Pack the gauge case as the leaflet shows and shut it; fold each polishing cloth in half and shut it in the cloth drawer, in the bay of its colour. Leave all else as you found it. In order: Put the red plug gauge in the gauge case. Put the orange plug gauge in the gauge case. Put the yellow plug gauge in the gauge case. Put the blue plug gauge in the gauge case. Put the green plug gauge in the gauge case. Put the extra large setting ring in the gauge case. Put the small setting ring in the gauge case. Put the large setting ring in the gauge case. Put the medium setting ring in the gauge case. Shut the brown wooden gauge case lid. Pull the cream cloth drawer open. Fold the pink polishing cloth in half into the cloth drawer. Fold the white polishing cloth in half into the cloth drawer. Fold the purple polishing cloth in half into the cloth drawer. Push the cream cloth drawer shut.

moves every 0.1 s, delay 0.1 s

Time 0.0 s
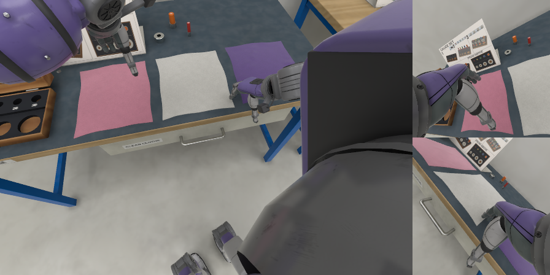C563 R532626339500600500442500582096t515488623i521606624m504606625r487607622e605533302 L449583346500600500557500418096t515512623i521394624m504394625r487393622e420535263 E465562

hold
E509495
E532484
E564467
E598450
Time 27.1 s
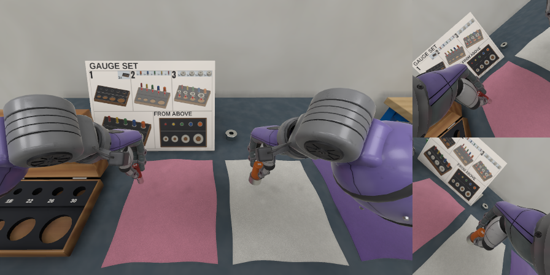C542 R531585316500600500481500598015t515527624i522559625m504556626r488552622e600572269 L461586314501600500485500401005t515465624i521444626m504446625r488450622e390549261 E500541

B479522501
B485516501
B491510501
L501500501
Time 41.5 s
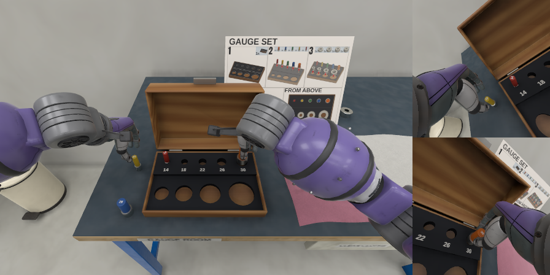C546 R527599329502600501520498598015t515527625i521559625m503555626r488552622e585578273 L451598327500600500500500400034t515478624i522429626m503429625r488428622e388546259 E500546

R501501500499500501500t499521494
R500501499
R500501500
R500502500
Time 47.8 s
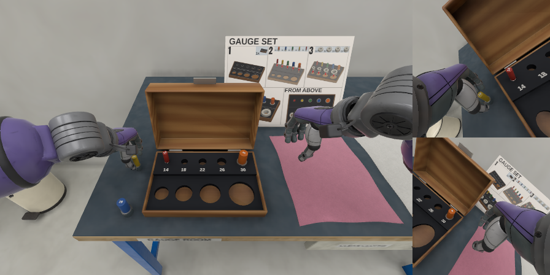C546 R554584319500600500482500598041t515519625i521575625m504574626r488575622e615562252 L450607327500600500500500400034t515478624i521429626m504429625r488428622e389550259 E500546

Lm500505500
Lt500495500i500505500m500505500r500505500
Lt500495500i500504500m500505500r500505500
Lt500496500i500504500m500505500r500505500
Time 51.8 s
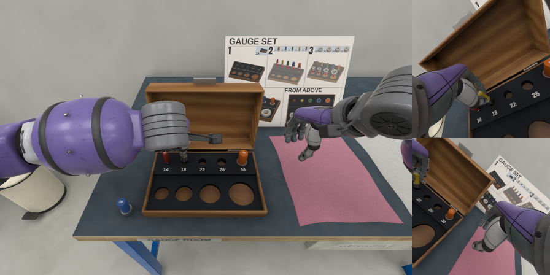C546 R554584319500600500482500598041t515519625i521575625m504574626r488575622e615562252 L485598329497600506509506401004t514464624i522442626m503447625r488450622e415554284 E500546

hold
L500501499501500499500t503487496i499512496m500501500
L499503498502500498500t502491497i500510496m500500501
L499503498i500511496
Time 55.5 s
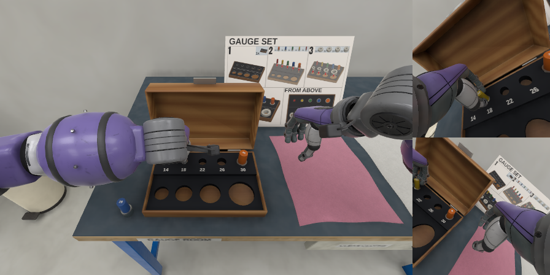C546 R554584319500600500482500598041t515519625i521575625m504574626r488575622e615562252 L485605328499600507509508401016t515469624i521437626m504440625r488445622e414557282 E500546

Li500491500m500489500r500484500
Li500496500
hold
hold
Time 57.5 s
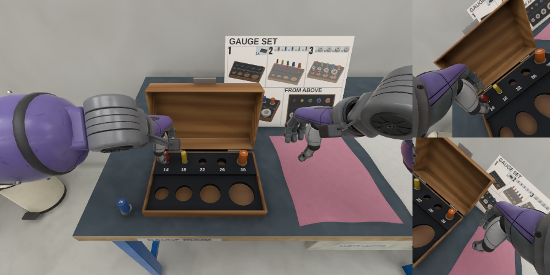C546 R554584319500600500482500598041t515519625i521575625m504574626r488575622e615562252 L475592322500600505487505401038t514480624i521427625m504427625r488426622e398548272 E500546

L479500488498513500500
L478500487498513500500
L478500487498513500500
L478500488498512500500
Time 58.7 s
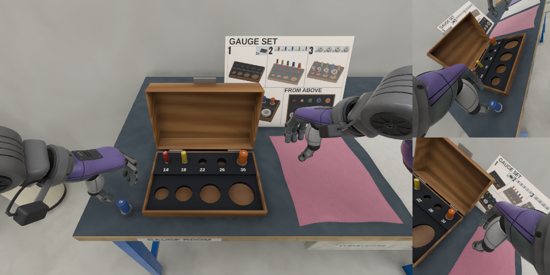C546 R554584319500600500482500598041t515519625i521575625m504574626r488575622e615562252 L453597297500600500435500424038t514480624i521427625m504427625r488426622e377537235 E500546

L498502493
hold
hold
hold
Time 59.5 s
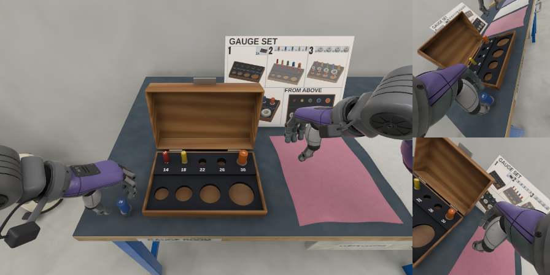C546 R554584319500600500482500598041t515519625i521575625m504574626r488575622e615562252 L452603293500600499432500427038t514480624i521427625m504427625r488426622e377537232 E500546

L500513501
hold
L499500500
hold
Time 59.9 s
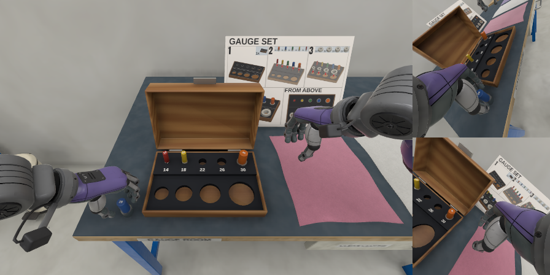C546 R554584319500600500482500598041t515519625i521575625m504574626r488575622e615562252 L452607294500600499432500427038t514480624i521427625m504427625r488426622e377539234 E500546

Lt501497500i500502500m500502500r500503500
Lt501494500i500505500m500504500r500506500
Lm500504500
Lt500496500i500505500m500504500r500506500
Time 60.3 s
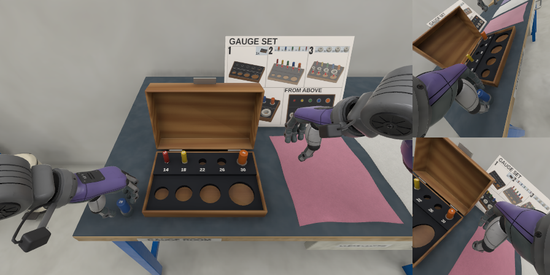C546 R554584319500600500482500598041t515519625i521575625m504574626r488575622e615562252 L452607294500600500432500427031t515476624i521430625m504430625r488430622e377539234 E500546

Lt500496500i500505500m500504500r500506500
Lt500496500i500505500m500504500r500506500
Lt500496500i500505500m500504500r500506500
Lt500496500i500505500m500504500r500506500
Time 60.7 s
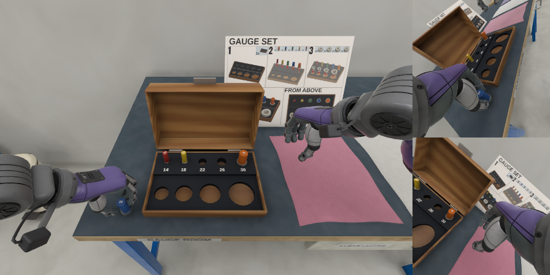C546 R554584319500600500482500598041t515519625i521575625m504574626r488575622e615562252 L452607294500600500432500427021t515471624i521436625m504435625r488437622e377539234 E500546

Lt500496500i500499500m500504500r500506500
Lt500501500m500504500r500506500
Lm500505501r500506500
Lm500505500r500506500
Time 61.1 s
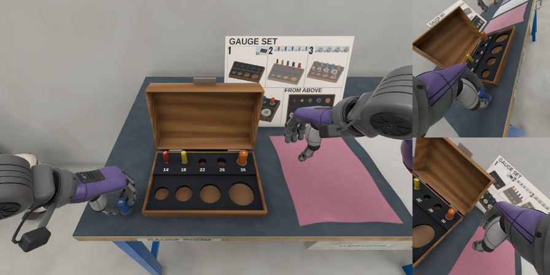C546 R554584319500600500482500598041t515519625i521575625m504574626r488575622e615562252 L452607294500600500432500427017t515470624i521435626m504439625r487444622e377539234 E500546

Lm500506500
Lm500506499
Lt500494499i500503499m500501499r500496499
Lt500490498i499505499m501501499
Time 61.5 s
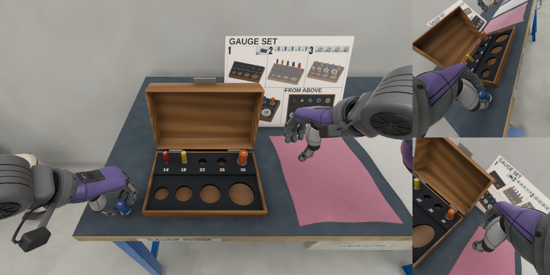C546 R554584319500600500482500598041t515519625i521575625m504574626r488575622e615562252 L452607294500600500432500427015t515471624i521436625m504446625r487449622e377539234 E500546

L500496500t500490498i499506499m501501499r500497500
L501491500t501493498
L501483500t501493498i500507498
L502476500t501491498i500508498m500503499
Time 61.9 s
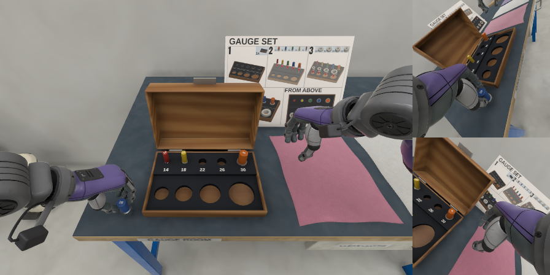C546 R554584319500600500482500598041t515519625i521575625m504574626r488575622e615562252 L452605294500600499432500427011t515467624i521436626m504445625r487445622e377539233 E500546

L506475504500498501500t501489497
L513478510500495501500t501487496i499509497
L523485515500492500500t502486495i499511496m500503498e508505532
L529493519500490500500t502486495
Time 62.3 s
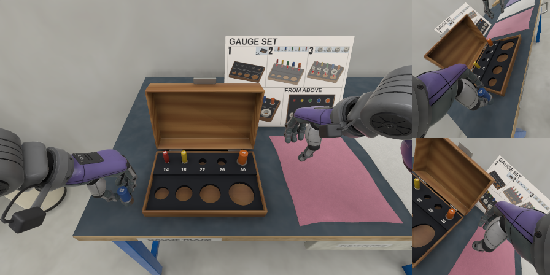C546 R554584319500600500482500598041t515519625i521575625m504574626r488575622e615562252 L456595296499600500436499423010t515466624i521436626m504446625r487446622e377538236 E500546

L531496521501489500500t502485495i500513496m500504498r500502500
L531496520501489500500m500503499
L531496521501489500500
L531496521500490500500
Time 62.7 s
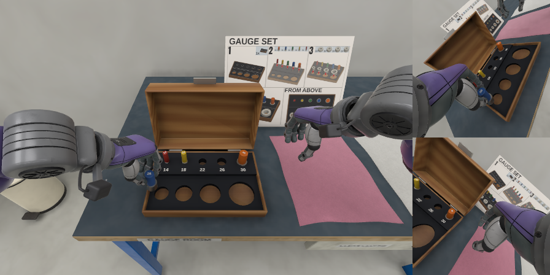C546 R554584319500600500482500598041t515519625i521575625m504574626r488575622e615562252 L469593305499600500449500414008t515466624i522436626m504448623r487447622e385543255 E500546

L531496520500490500500m500500501
L532495519501489500500
L532497517501490500500
L533499516502491500500
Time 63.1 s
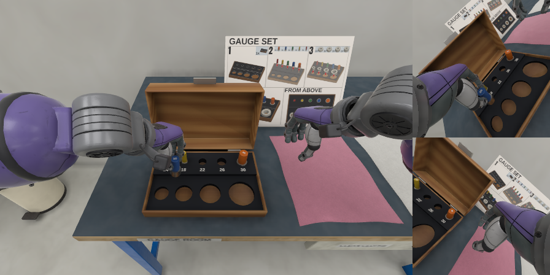C546 R554584319500600500482500598041t515519625i521575625m504574626r488575622e615562252 L483591314500600500464500407008t515466624i522436626m504448624r487447622e398547272 E500546

L534501515502491500500
L534501514502490500500
L534500514502490499500
L533500515502491499500
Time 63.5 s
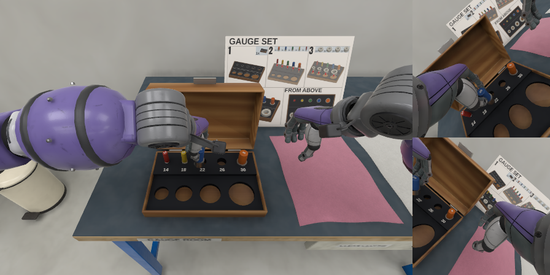C546 R554584319500600500482500598041t515519625i521575625m504574626r488575622e615562252 L498592321499600502478502403008t515465624i522436626m504448625r488447622e415550285 E500546

L532500515502491500500
L530502514501491500500t503486495i498514495m500501499
L520509511501494499500
L511516508
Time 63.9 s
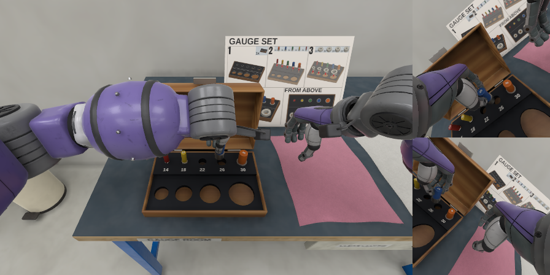C546 R554584319500600500482500598041t515519625i521575625m504574626r488575622e615562252 L511593327500600504491503400008t515465624i521436626m504448624r488447622e432552292 E500546

L503516504
L500511502
hold
hold
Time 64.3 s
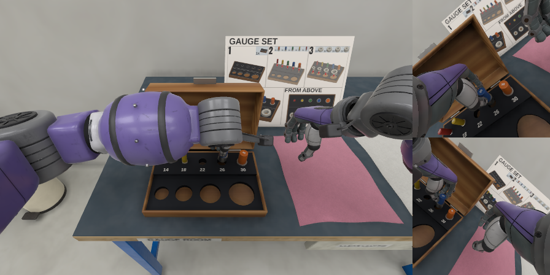C546 R554584319500600500482500598041t515519625i521575625m504574626r488575622e615562252 L512599329500600504492504400008t515465623i521436626m504449624r488447622e435555292 E500546

L500500500
Li500515495m500499500
L499500499
L497500497500500495500
L494502496500500491500
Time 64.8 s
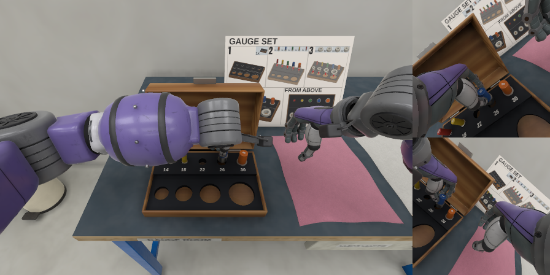C546 R554584319500600500482500598041t515519625i521575625m504574626r488575622e615562252 L512599329500600504492504400008t515465623i522436626m504448624r488447622e435555292 E500546

L494502497500500493500
L498501499
L501500500500500499500
L501500500
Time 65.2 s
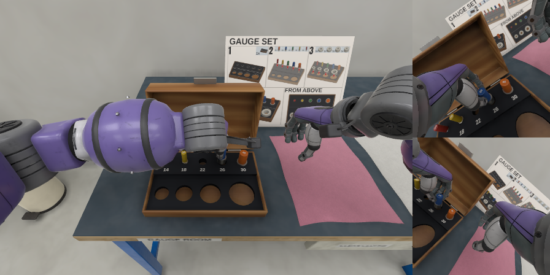C546 R554584319500600500482500598041t515519625i521575625m504574626r488575622e615562252 L511599328509599504492505400008t515465623i522436626m504448624r488447622e429557289 E500546

hold
hold
L500500500
L500501501500500499500
L500501502
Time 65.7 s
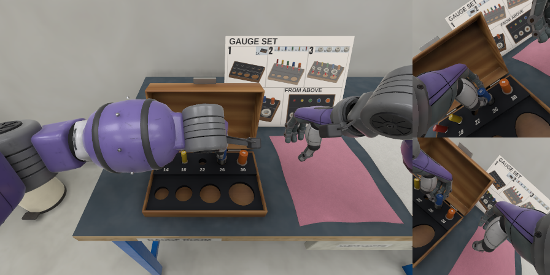C546 R554584319500600500482500598041t515519625i521575625m504574626r488575622e615562252 L511600328510599504492505400008t515465623i522436626m504448624r488447622e429557289 E500546

L500501501
L501501500
L501501500
L500502500
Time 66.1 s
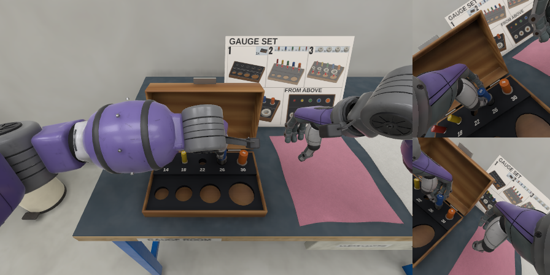C546 R554584319500600500482500598041t515519625i521575625m504574626r488575622e615562252 L511600328510599504492505400008t515465623i522436626m504448624r488447622e429557289 E500546

L500503500
L500504500
L500498500t504486496i498516495m500499501
hold
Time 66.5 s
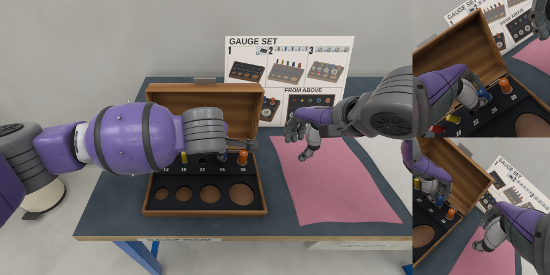C546 R554584319500600500482500598041t515519625i521575625m504574626r488575622e615562252 L511602328510599504492505400008t515465623i522436626m504448624r488447622e429558289 E500546

hold
hold
hold
hold
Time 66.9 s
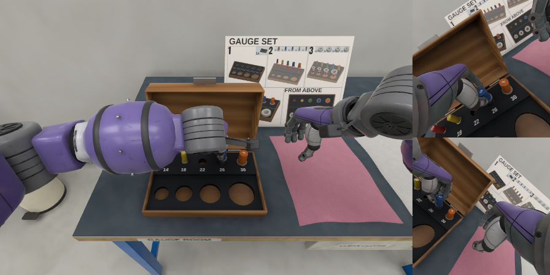C546 R554584319500600500482500598041t515519625i521575625m504574626r488575622e615562252 L511601328510599504492505400009t516466624i521436626m504447625r488447622e429558289 E500546

hold
L499499500
hold
L499500500
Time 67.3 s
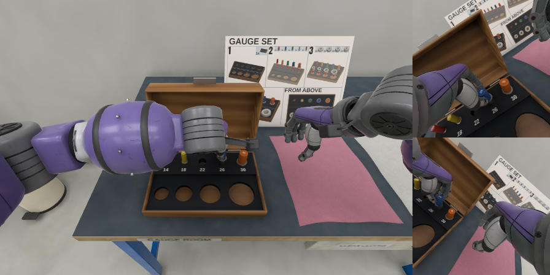C546 R554584319500600500482500598041t515519625i521575625m504574626r488575622e615562252 L511601328510599504492505400009t516466624i521437626m504447625r488447622e429558289 E500546

hold
L500502500
L500503500t502485495
L500504500
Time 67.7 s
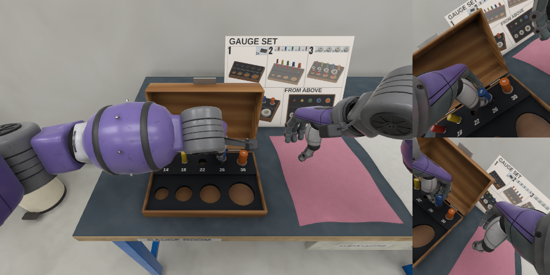C546 R554584319500600500482500598041t515519625i521575625m504574626r488575622e615562252 L511601328510599504492505400009t516466624i521437626m504447625r488447622e428558289 E500546

L500503500
L500503500
L500503500
L500503500
